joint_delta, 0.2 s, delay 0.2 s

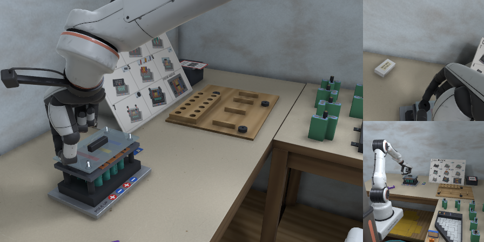R joints -17 17 100 -48 42 61, 705 142 100, 5 11 -99, 89 -46 0, 9, tips 25 45 154, 25 87 156, 9 64 88, -15 61 79, -31 60 72. Torso joints 395. Base. Camera 173 497 469, 51 -74 -44, -83 -56 0

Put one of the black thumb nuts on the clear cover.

R500499502500499501505t500497500i500503499m500500500r500500499l501500500 B500500500
